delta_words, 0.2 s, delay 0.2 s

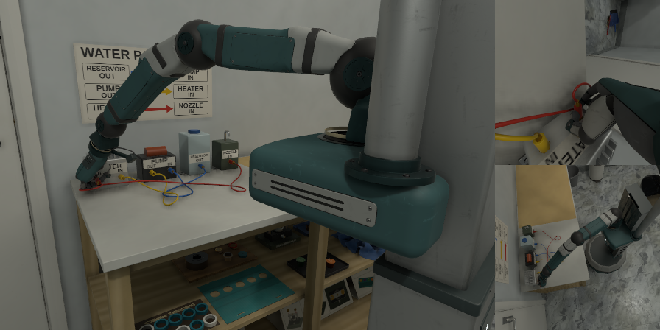R -459 310 948, -12 64 76, -73 47 -50, 1, tips 21 36 105, 18 58 109, 7 45 62. Base. Camera 338, 0 25 97, 100 -2 0

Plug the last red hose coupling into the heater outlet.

R left 4 up 6 away 8 tipleft 1 close 1t500518489i504479486m500500499 B500500500
